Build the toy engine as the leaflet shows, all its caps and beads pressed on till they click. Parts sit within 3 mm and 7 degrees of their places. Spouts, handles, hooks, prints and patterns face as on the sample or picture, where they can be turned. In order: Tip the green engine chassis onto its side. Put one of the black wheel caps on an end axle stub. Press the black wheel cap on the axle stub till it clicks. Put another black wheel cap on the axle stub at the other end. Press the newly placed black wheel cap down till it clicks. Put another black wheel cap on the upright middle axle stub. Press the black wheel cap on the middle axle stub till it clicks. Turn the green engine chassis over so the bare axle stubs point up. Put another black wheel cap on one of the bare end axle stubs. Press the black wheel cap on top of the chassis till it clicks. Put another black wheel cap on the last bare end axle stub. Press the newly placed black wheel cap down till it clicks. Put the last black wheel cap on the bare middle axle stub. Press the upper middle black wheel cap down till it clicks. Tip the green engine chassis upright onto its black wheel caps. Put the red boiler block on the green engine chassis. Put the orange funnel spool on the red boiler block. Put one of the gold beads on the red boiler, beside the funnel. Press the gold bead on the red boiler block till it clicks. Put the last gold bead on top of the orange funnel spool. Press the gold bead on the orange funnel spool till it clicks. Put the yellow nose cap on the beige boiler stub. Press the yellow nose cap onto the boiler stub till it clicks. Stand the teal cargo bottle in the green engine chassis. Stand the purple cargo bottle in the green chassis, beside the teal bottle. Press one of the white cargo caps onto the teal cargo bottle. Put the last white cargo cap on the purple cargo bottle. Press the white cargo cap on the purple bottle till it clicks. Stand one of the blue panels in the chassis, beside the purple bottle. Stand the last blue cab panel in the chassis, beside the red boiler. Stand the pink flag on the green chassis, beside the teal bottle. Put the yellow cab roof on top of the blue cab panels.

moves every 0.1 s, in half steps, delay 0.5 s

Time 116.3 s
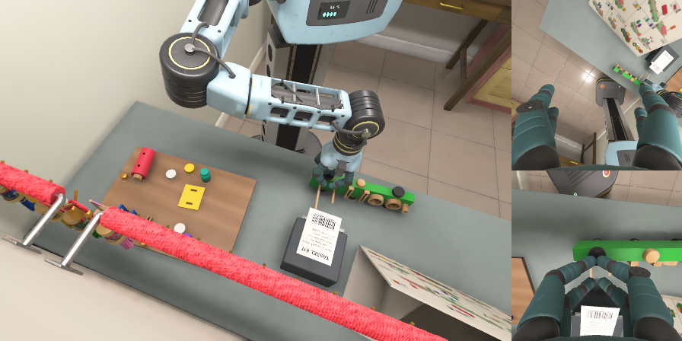C559 R549648333499600499597501475000t518492630i519507629m481510631r481490631e475579343 L631550322500600500403500476112t519566631i519434631m481434631r481566631e631523393

hold
R498526501t501495504i500509505
R498518501t501494504
R498508501i500510505
R499500503t501493504e497492499
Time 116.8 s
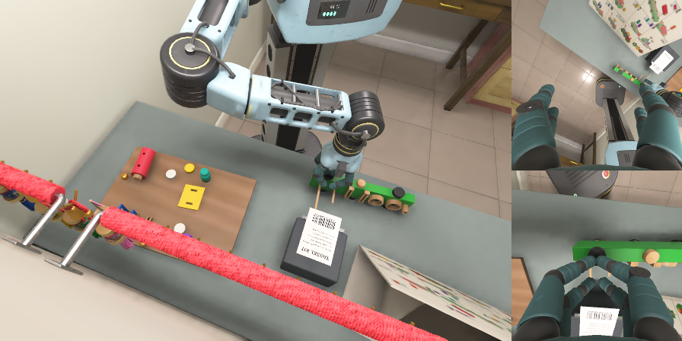C559 R549648333499600500597501475000t519492630i519507629m481510631r481490631e475579344 L631550322500600500403500476112t519566631i519434631m481434631r481566631e631523393

R496490501t501487503i500517504m500505500r500495500
R483480500498502501500t500475502i500530502m500516500r500484500
R464470497497506503500t500473500i500530500
R434468492494524513500t499489498i500514498
R404472486491544527500t499502498i500498498
R374480481491560536500t500507499i500491499
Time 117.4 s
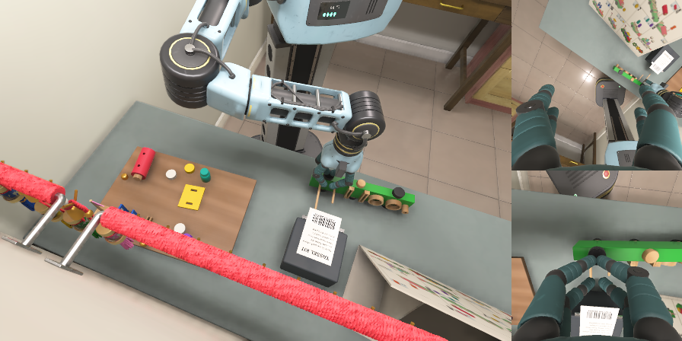C559 R549647333499600500597501475000t519492631i519508631m481510631r481490631e475579343 L631550322500600500403500476112t519566631i519434631m481434631r481566631e630524393

R355482476490568540500i500492499e449478522
R341486473491570542500e444478527
R336488472489572543500
R333494474487570544500t500501500
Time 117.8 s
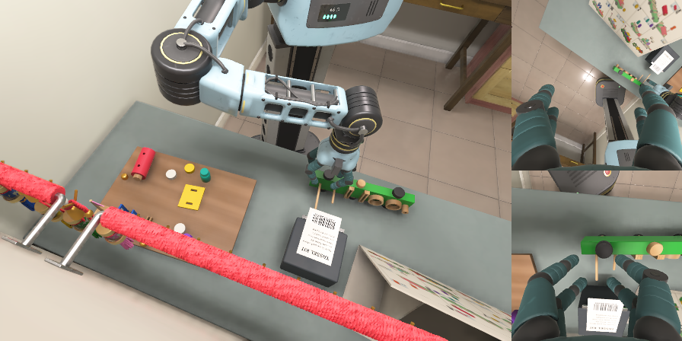C559 R543643332495600498595504468051t519468632i519535632m481525632r481475632e470576345 L631550322500600500403500476112t519566631i519434631m481434631r481566631e630524393

R333500474484570545500
R333510474475566546500
R335516475469562547500
R335524475465560548500e464508529
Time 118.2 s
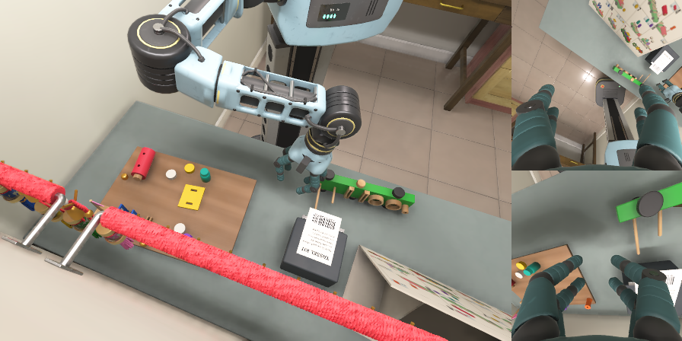C559 R520641327474597499575519437037t519473632i519526631m481526632r481474631e460573349 L631550321500600500403500476112t519566631i519434631m481434631r481566631e630524393

R335528475463558549500e470510527
R336532470463558549500e480510519
R342532464463556547500
R356530445469546540500
